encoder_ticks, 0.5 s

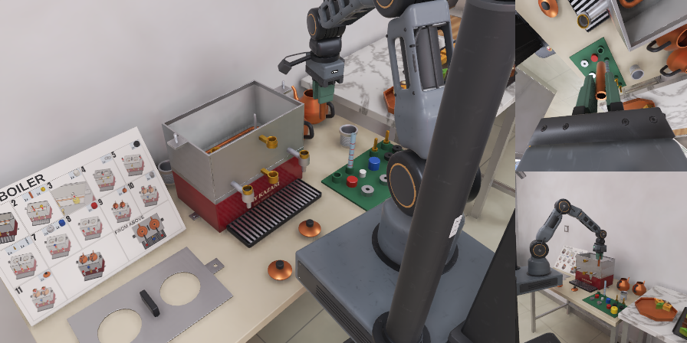R joints 16 21 104 0 55 -95, 484 -125 1032, -1 0 -100, 98 -18 0, 16. Torso joints 544. Base. Camera -268 540 1604, 66 -40 -63, -55 -83 -5
2233,2291,3232,2044,2671,962,16,544,0,0,2048

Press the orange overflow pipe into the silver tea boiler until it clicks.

2055,2314,3080,2045,2800,988,0,544,0,0,2048
